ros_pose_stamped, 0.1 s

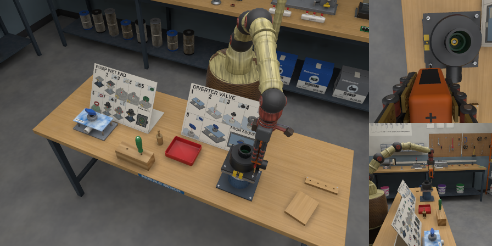R 787 7 324, 0 0 -100, -92 39 0, 41. Base. Camera 1516 -243 1259, -69 -4 -72, -4 100 -2
pose: {position: {x: 0.7869, y: 0.0068, z: 0.3244}, orientation: {x: -0.553, y: 0.833, z: 0.000, w: 0.001}}
gripper: {position: 0.0412}
base: {forward: 0.0000, left: 0.0000, turn_left: 0.000}

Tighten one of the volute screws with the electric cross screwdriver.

pose: {position: {x: 0.7866, y: 0.0068, z: 0.3190}, orientation: {x: -0.553, y: 0.833, z: 0.001, w: 0.001}}
gripper: {position: 0.0294}
